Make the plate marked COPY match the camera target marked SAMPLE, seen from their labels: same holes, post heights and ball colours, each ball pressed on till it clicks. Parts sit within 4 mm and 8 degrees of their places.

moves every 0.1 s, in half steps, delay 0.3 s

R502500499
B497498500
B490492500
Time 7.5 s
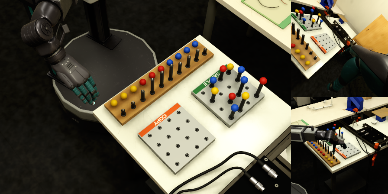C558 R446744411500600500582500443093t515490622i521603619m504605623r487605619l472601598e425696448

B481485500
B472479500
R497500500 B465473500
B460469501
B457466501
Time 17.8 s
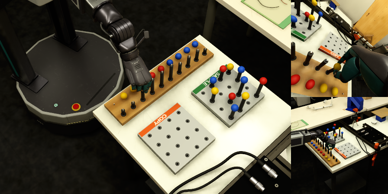C558 R493778434499600500552500415006t515529622i515566623m507533576r492529569l483531561e460724474

R497512500
R500512500
R500508500
hold
hold
hold
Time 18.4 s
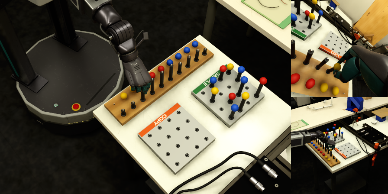C558 R493780434499600500552500415006t515529622i515566623m507533576r492529569l483531561e460726474

R502502499t501513496i502488497
R502504499t502524491i504476493
R500506497t503531485i506468487m500500498r499500497l501500499
R500508497t503531485m500500496r500500496l501500498
R500510500t504531485i506467487m500499496l501500498
R500514500m500499496r500500496l500500498
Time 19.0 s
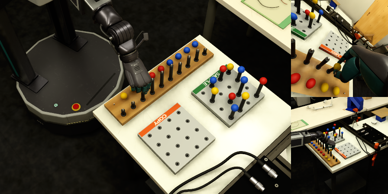C558 R493781434499600500552500415004t515530622i516565623m507533576r492529569l483531561e460726475

R502518499
R502520499
hold
R502516499
R500500497
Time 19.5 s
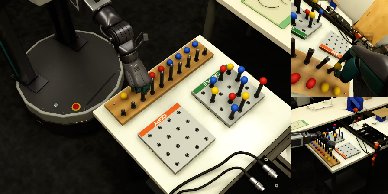C558 R493781434500600500552500415002t515531621i515565622m507532571r492529565l483530557e460727474

R499482498
R502480499
R500486500
R500496500
hold
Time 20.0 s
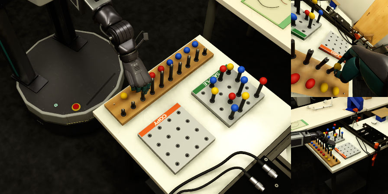C558 R493779434500600500552500415003t515531621i515565622m507532571r492529565l483530557e460726474

hold
R502492499t503525490i504474492m500500499r500500498l501501500
R502484496t503520492i504479494
R504472485t502517494i503483495
R510464466t502514495i502485496
R520470434500502500500t502512496i501487497
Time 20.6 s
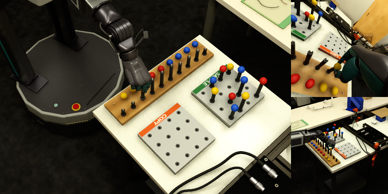C558 R493778434500600500552500415003t515531621i515565623m507532570r492529564l483531557e460724475

R527482410t501511497i501489498
R531496399t501510497i501490498
R532502396
R532508396t501509497i502490498
R531510399
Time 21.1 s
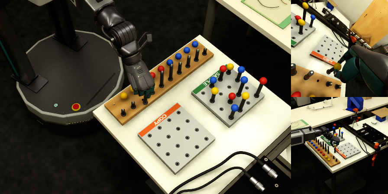C558 R496771422499600500551501414004t515530621i515566623m507532570r493529564l483531557e464718463

R529512406i501491499
R525514421t501509498
R518514446
R510514469499502498500
R504512485i501493499
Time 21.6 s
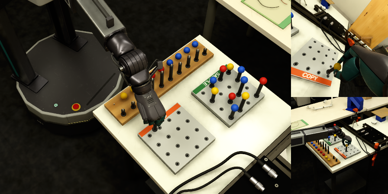C558 R505772395499600501551501414004t515530621i516566623m507532570r493529564l483531557e473720437

R502510496
R500506500
hold
R500502500
hold
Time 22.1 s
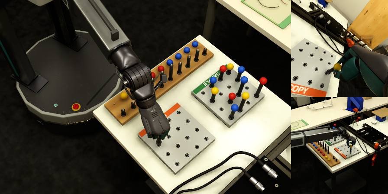C558 R507776387500600500551500414004t515529622i515565623m507532570r493529564l483531557e476723429

hold
hold
R502504499
R503508500
R503512500
R500512500
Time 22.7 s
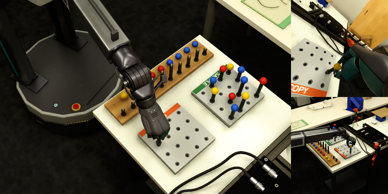C558 R507776387500600500551500414004t515529622i515565623m507532570r493529564l483531557e476723429

R499508498
hold
hold
hold
R498510501t500505499i500497500r500500499
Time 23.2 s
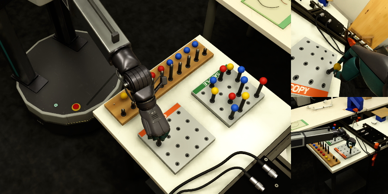C558 R507779387500600500551500414004t515529622i515565623m507532570r493529564l483531557e476726429

R498516501t500501500i500501500r500500501
R498512501t500499500r499500500
Rr500500499
R500502500t500499500i500501500r500500499
R500500500t500499500
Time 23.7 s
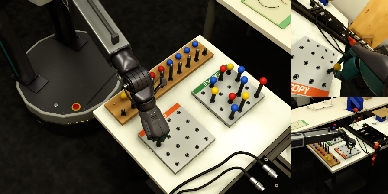C558 R507781387500600500551500414006t515528622i515566623m507532570r493529564l483531557e476727429

R500490500t500495500i499506500m500500501r500500501l500500501
R501476502t501492500i500508500m500500503r500499505l499501504
R503460518i500507500m500502511r499501510l499500506
R503448539500504500500t500497500m500501507l500500510
R503454566500506500500m500503511r499502507l500501507
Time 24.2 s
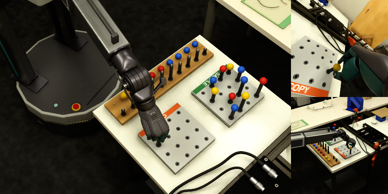C558 R507780387500600500551500414011t515525622i515570623m507532570r493529565l483531557e476727429

R504466588500508500500r499502505l500501506
R506476599500510500500m499502507
R507486603501510502500
R505492604501508502500l500500502
R506496601501508502500m500501501
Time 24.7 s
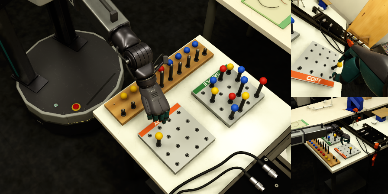C558 R507769403500600500546499411020t515520622i515575623m507535584r491531577l482532568e476718443

R507498603501510502500
R507500603501510502500l500500501
R507502603502510499500
R505506604503510500500
R506512601501508502500
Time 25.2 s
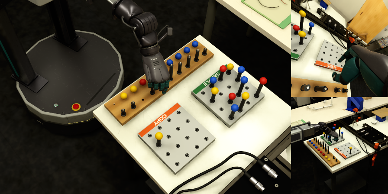C558 R509767431500600499538499407021t515520622i515575623m506536587r491531578l482532570e477715470

R506522599501508502500
R507542589503508500500
R506562574503506500500
R504574551503504500500
R503574528
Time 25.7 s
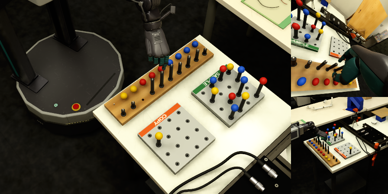C558 R510770459500600499530499405021t515520622i515575623m506536587r491531578l482532570e478717496

R500558510
R500538503500500500500
R500520500
R502510499
R500506497
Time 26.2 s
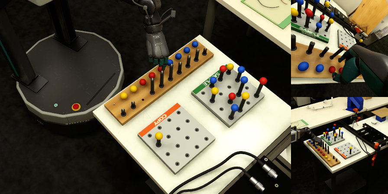C558 R510787469499600500527500404021t515520622i515575623m506536587r491531578l482532570e479730506

hold
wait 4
R500502497
hold
hold
hold
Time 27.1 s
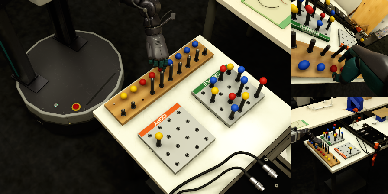C558 R510789468499600500527500404021t515520622i515575623m506536587r491531578l482532570e479733506

R500518497t500504500i500497500
R500534497t500507500i500493500
R500532497t500510500i500490500
R502520499t500510500
R500512500t500504499i500495499m500499499r500500498l501500500
Rt501505498i501494499m500498496r501499496l501500497
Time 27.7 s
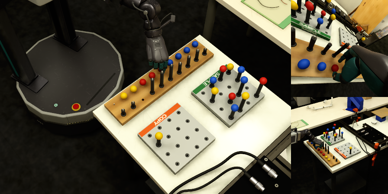C558 R510793468499600500527500404016t515523622i515573623m506536587r491531578l482532570e479736505

R500502497t501505498i501492499l502499496
Rm500498496r500499496
Rm500498496r500499496l501499496
Rt501506499i501494499m501498496r500499496
Rm501499496r500499496
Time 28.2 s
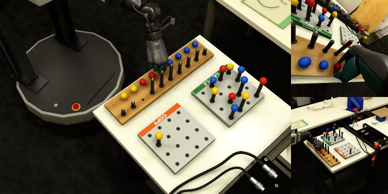C558 R510796468499600500527500404006t515529622i515566623m506535584r492531576l483532567e479738505

Rm500500497r500499496l500500498
R502494499
R502484499m500500497r500500497
R500468497
R500452497
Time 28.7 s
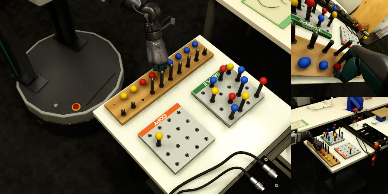C558 R510796468499600500527500404006t515528622i516565623m507533578r492529571l483531562e479738505

R504432495
R506420491
R514416482
R523424474
R531446461
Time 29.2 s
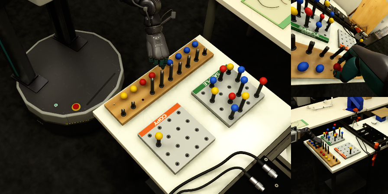C558 R511785468500600500527500404006t515528622i516565623m507533575r492529569l483531561e479730505

R536470454
R531494464
R518508477
R507512490
R502508496
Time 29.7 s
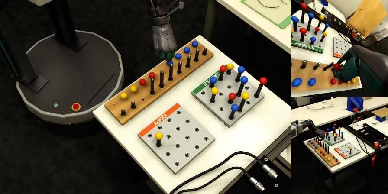C558 R517768460499600500527500404006t515528622i516565623m507533575r492529569l483531561e485716498

R500504500
R500502500
hold
hold
R499510498
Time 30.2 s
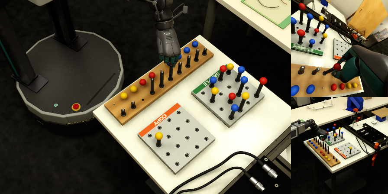C558 R520770458499600500527500404006t515528622i516565623m507533575r492529569l483531561e488718496

R499518498
R500514500
R502506499
hold
hold
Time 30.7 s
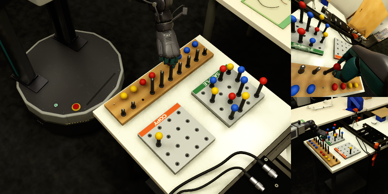C558 R519772458499600500527500404006t515528622i516565623m507533575r492529569l483531561e488719496

R499502498t500511497i501492499m500500501
R499504498t502521492i503481495
R502506499t503531485i505470489m500500499r500500497l501500500
R502508499t504533484i506466487m500500497r500500496l501500498
R500512497t504533484i506465486m500499496l501500497
R500516497m500500496r500500496
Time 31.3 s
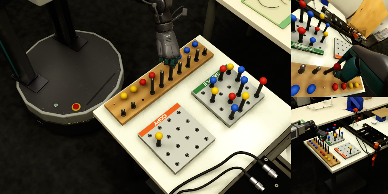C558 R519773458499600500527500404004t515530622i516565623m507533576r492529569l483531561e488720496

R502518499r500500496
R502520499m500500498l501500499
R499520498
R499518498
R502500499
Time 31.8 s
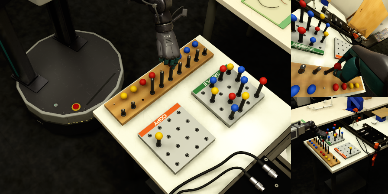C558 R520774458500600499527499404003t515531621i515565623m507533571r492529565l483531557e488721496

R502484499
R500482497
R499486498
hold
hold
hold
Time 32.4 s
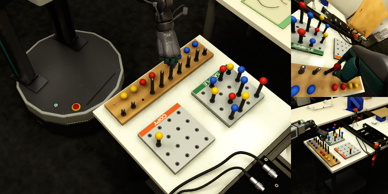C558 R520771458500600500527500404003t515531621i515565623m507533571r493529564l483531557e488719496

R499492498t504526489i505472491m500500499
R500484497t503521492i504477493
R507474483t502518494i503480495
R516466464t501515495i503483496
R529470438t501514496i502485497
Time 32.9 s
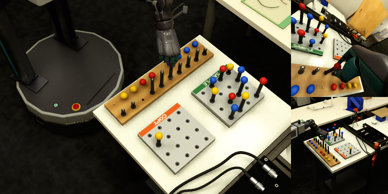C558 R519770458499600500527500404003t515531621i515565623m507533570r493529564l483531557e488718496

R539480416t501513496i502488498
R544490403t501513496i501489498
R544496400t501513496i501491498
R544500403t501512496
R542502401
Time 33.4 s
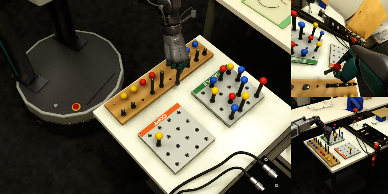C558 R526763443499600500527500404005t515529622i516564623m507533570r493529564l483531557e494712485

R544504403t501511497
R544506403t501510497
R544508403
R542510404
R539512411i501490498
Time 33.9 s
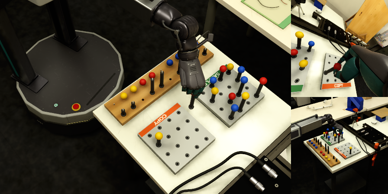C558 R538763417499600500527501404004t515530622i515566623m507533570r493529564l483531557e507712460

R534514424
R523516449t500510497
R512516472
R505514489
R502510496
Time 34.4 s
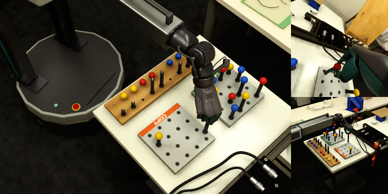C558 R548766394499600500527501404004t515530622i515566623m507533570r493529564l483531557e519714437

hold
R500502500
hold
hold
hold
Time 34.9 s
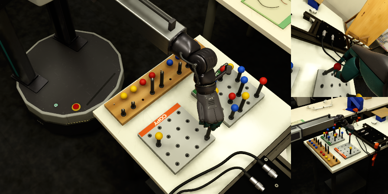C558 R549769392499600500527500404004t515530622i515566623m507533570r493529564l483531557e520717434

R500502503
R501504504
R501510504
R501512502
R500510500
hold
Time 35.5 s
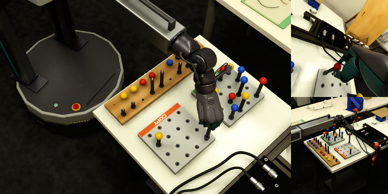C558 R550770393499600500527500404004t515530622i515566623m507533570r493529564l483531557e520718434

hold
hold
R500508500t501505498i501495499r500500499
R500516500t499500500i500501500r500500501l500500501
R500512500t500499500r499500500l499500500
R500504500r500500499l500500499
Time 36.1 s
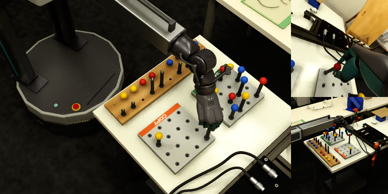C558 R550772393499600500527500404004t515530622i515566623m507533570r493529564l483531557e520719435

Rt500499500i500501500r500500499l501500500
R500498500t500499500l501500500
R500488500t500494500i500505500m500500501r500500501l500500501
R500474503t501492500i500507500m500502505r499501507l500500506
R496464522m500502508r499501506l500499507
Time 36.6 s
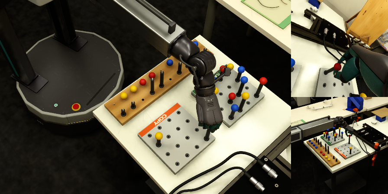C558 R550774393499600500527500404007t515528622i515568623m507533570r493529564l483531556e520721435

R494460546m499502512l500501507
R491468573t500499500m499501507r500501503
R489482591m499502505r500501503l500501503
R489494601m500501503r500501503
R488502604m500501503r499501503l500501502
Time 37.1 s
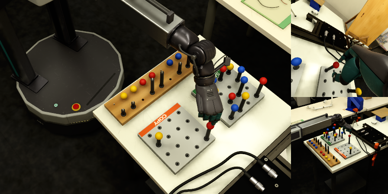C558 R549766400500600500527500404020t515520622i515575623m507534580r492530571l482530563e519715440

R488508604r499501503l500501502
R489510601m500501502l500501502
R489512601m500501502r500500502l500501502
R489514601l500501502
R489514601m500500502r500500501l500500504
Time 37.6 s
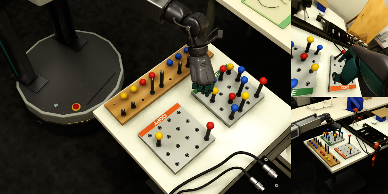C558 R545765427500600499527499404021t515520622i515575623m506536584r491531576l482532566e515714464

R487516600l500500503
R487518600503500500500l500500501
R489522599l500500501
R489526599
R489528599
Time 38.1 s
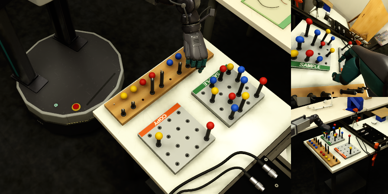C558 R542769455500600499527499404021t515520622i515575623m506536587r491532578l482532570e510717489

R488534594
R489542589
R492550575
R493554556
R496548532
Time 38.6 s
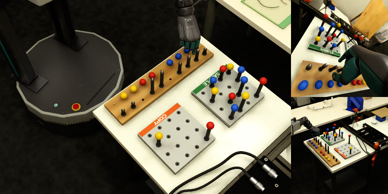C558 R539777481500600499527499404021t515520622i515575623m506536587r491532578l481532570e505722513

R498534511
R500520500
R500510497
R500506497
hold
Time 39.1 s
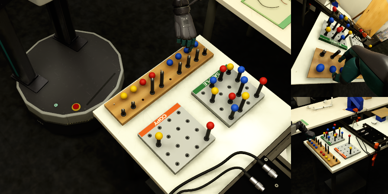C558 R538788492500600500527500404021t515520622i515575623m506536587r491532578l481532570e503732524

hold
hold
R499518498t500503500i500498500
R499536498t500507500i500495500
R500534500t500510500i500492500
R500522500t500510500i500490500
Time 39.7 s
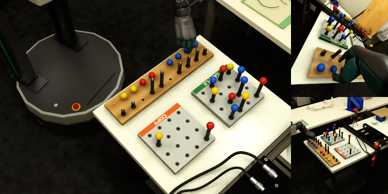C558 R538789492500600500527500404021t515520622i515575623m506536587r491532578l481532570e504734523

R499512498t500504500i501492499
Rt500499500i500501500
Rt500504498i500497499m500499498r500499498l501500499
Rt500506498i500496500m500498496r500499496l502499496
Rm500498496
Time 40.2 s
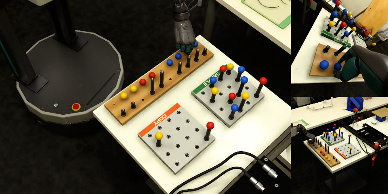C558 R538796492500600500527500404007t515529622i515567623m506536587r491532578l481532570e504739523

Rt501504499m500498496r500499496l502499496
Rt501505499i501494499m500498496r500499496l501500497
R500500497t501506499i501493499m500498496r500499496l501500497
R502492499t500506499i501494499m500499496r500499496
R502482499r500499496l501500498
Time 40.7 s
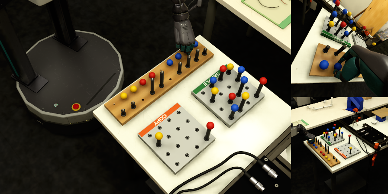C558 R538796492500600500527500404006t515530621i515567623m506534583r491531575l483531566e504739523

R500464497
R503448493m500500497r500500497
R513432484
R524426471
R534440458
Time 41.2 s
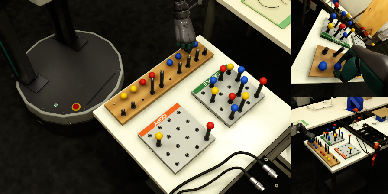C558 R538792492500600500527500404005t515530622i516567623m507533578r492529570l483531562e504736523

R538464453
R529488462
R518504477
R507508490
R502508496
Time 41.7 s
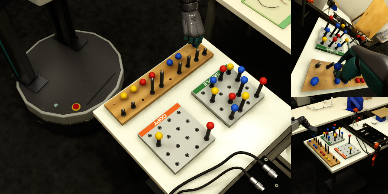C558 R544776484499600500527501404005t515530622i516567623m507533576r492529570l483531561e510723516

hold
R499504498
hold
hold
hold
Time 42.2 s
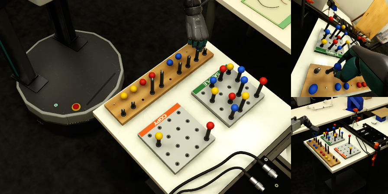C558 R547778481500600500527500404005t515530622i516567623m507533576r492529570l483531561e513724514

R499504498
R499508498
R500510500
R502512499
hold
hold
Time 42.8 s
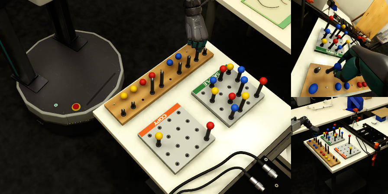C558 R547779482500600500527500404005t515530622i516567623m507533576r492529570l483531561e512725514

hold
R499502498t502514495i502486497m500500501
R499504498t503525490i504475493m500501500r500500498
R499506498t505533484i506466487m500500498r500500496l501500499
R500506497t504532484i505466487m500499496l501500498
R500510497m500499496r500499496l501500498
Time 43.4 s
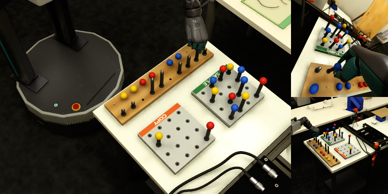C558 R547780482500600500527500404005t515530622i516566623m507533576r492529570l483531561e513727514

R499514498t504531485m500500496r500500496l500500498
R499518498r500500496
R500520497
hold
R499516498
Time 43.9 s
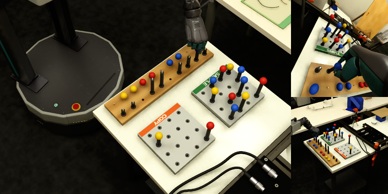C558 R547781482500600500527500404002t516532621i515566623m507533572r492529566l483530558e513727514

R499500498
R499484498
R500480497
R499484498
hold
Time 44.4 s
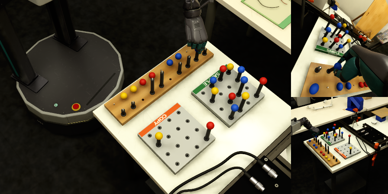C558 R547781482500600500527500404003t516532621i516566623m507533571r492529564l483530557e513727514

hold
hold
R502494499t502525489i504473491l501501500
R500482497t502521492i503478494
R498464494t501517494i503481496
R496448483t501515495i502484497
